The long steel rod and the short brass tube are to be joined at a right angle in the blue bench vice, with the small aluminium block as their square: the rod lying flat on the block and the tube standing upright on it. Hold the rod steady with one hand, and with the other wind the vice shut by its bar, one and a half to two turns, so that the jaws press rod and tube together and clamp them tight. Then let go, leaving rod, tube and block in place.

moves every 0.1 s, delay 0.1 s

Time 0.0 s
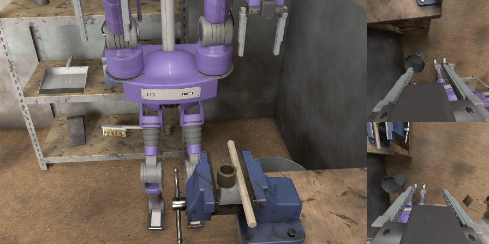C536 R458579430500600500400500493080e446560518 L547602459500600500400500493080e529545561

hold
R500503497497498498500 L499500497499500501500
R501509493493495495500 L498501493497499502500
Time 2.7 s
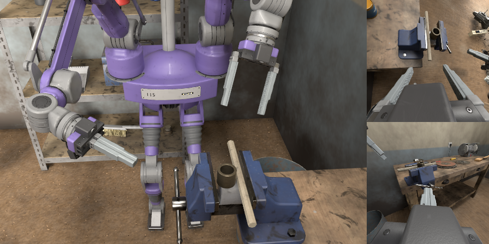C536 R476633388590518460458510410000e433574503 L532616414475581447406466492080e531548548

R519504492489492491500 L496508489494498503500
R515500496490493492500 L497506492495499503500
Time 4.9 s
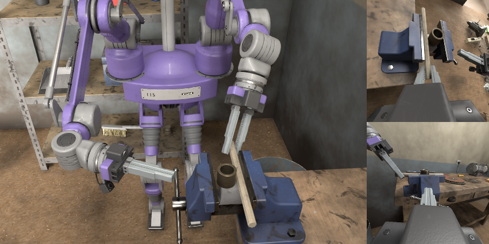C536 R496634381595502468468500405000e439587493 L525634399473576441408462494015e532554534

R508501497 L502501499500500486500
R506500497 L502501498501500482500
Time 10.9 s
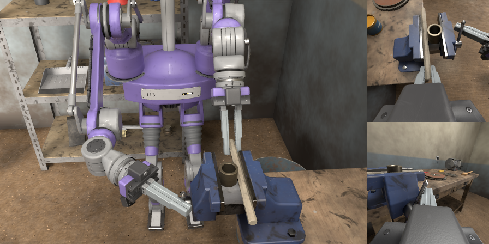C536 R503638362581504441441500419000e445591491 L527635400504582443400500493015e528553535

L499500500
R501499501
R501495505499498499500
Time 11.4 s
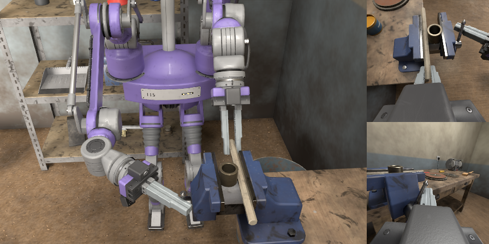C536 R503637363582503443443500418000e445590492 L527635400504582443400500493015e528553535

R500488526499488498500
R500492529499487498500 L500500500
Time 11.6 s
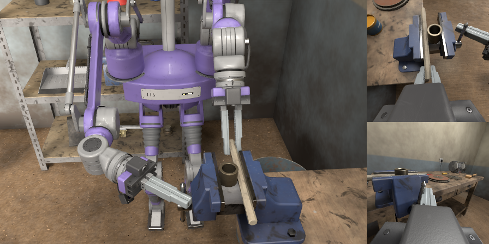C536 R503634368586502449449500414000e444588492 L527635400504582443400500493015e528553535

R499499528500488500500
R500503525501489501500 L501500500
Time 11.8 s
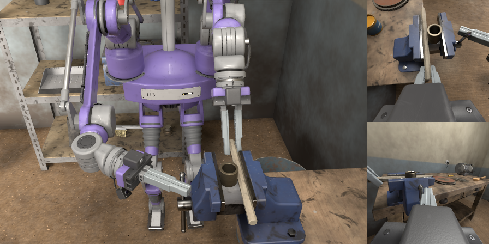C536 R503633375591501459459500409000e443588493 L527635400504582443400500493015e528553536

R500505522501491501500
R499504518500493501500
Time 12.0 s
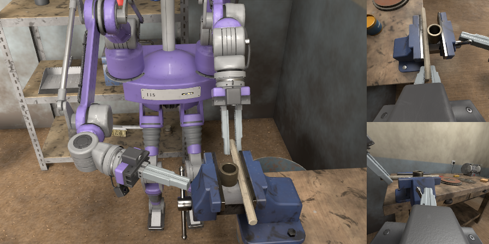C536 R503634378594501465465500406000e442588492 L527635400504582443400500493015e528553536

R499503515500495501500
R499502512
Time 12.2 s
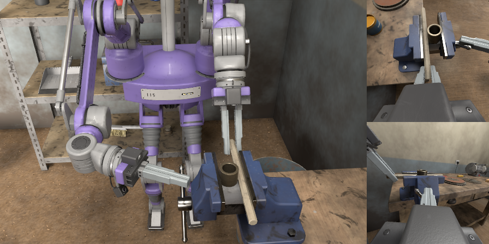C536 R503635379594502467467500406000e442588492 L527635400504582443400500493015e528553536

hold
hold
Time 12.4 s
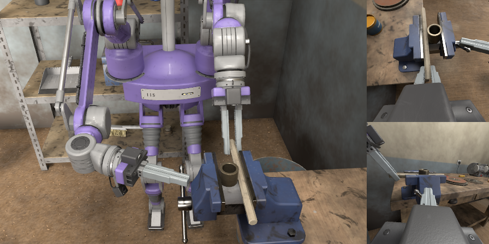C536 R503635380595502467467500405000e442588492 L527635400504582443400500493015e528553536

R500500507
hold
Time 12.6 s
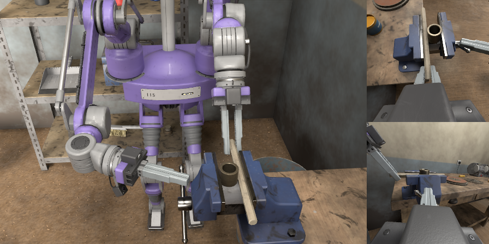C536 R502635380595502468468500405000e442588493 L527635400504582443400500493015e528553536

hold
hold
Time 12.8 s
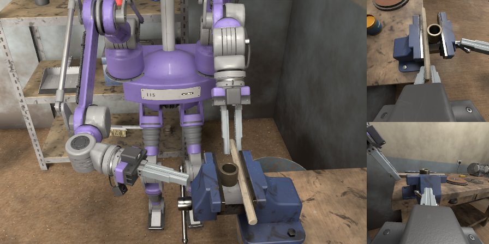C536 R502635381595502468468500405000e442588493 L527635400504582443400500493015e528553536

R500500504 L500500500500501500538
R501498499500501500500
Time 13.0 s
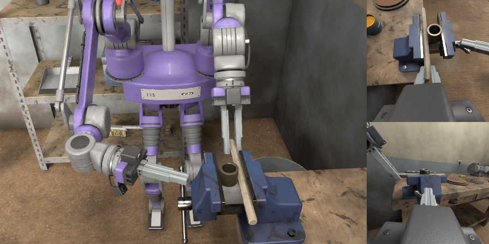C536 R502635381595502468468500405000e442588493 L527635400504582443400500493015e528553536

R500495495500503499500
R495496496
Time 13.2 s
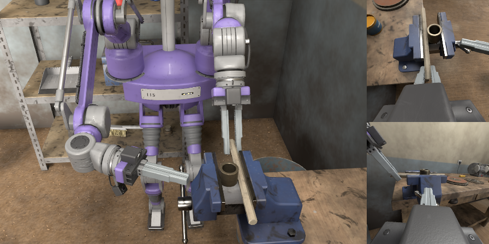C536 R503634380594501467467500406000e442587493 L527635401504582443400500493021e528553535

R488499501 L501499499
R482501506 L500497501
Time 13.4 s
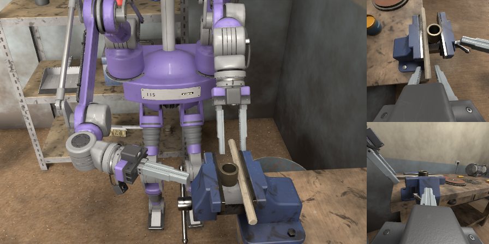C536 R501634380594501466466500406000e441587493 L527635400503582443400500494050e528553535

R478500508 L500493506500500500528
R475500510 L500485512
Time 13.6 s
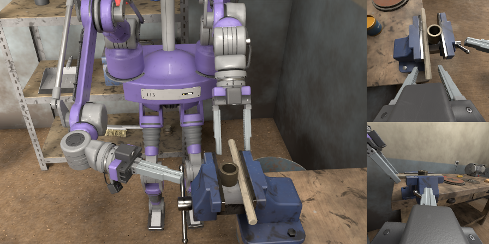C536 R497634381594501466466500406000e439585494 L527634401503582443400500494059e528553537

R474500510500500500540 L499477516
R476500510500500500540 L499472519
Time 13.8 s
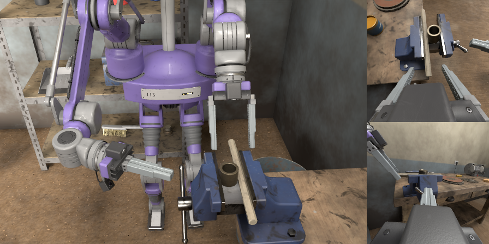C536 R491634384594501465465500406000e437584495 L527630404503582443400500494080e528551541

R478500508500500500540 L499470521
R481500507500500500540 L499472520
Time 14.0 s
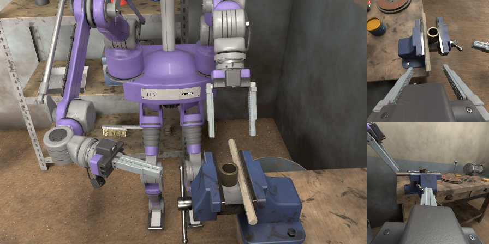C536 R486634386594501465465500406011e435583496 L527623408503582443400500494080e528549547

R484500506500500500540 L499476517
R489500505500500500540 L499483512
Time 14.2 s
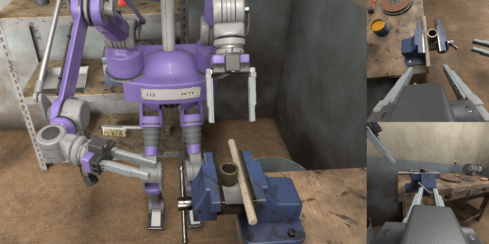C536 R482634387594501465465500406039e433582496 L527617413503582443400500494080e528547552

R493500502500500500534 L500489507
L500495503
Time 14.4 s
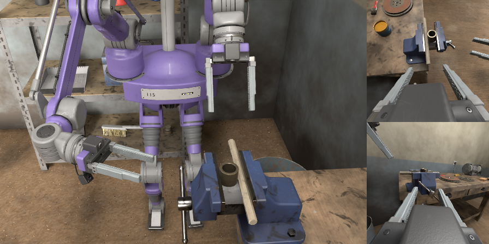C536 R479634388594501465465500406075e433582497 L526613415503582443400500494080e528547554

L500499501
R500500500
